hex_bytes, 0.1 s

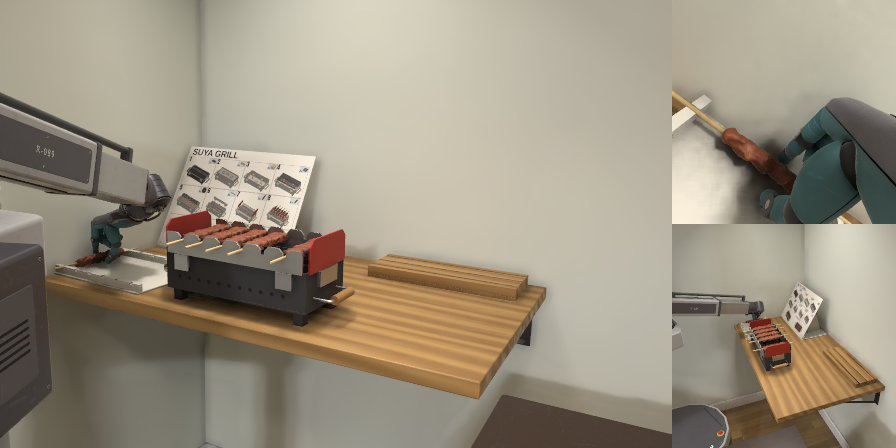R -552 397 1485, -22 97 14, -83 -26 49, 13, tips 15 25 122, 15 70 123, 6 36 87, -9 31 79, -18 32 71. Base. Camera 427, 1 20 98, 100 -3 0

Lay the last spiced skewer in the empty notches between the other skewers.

800800800800800800DBC800800800800800800800800800800800800800800800800800800
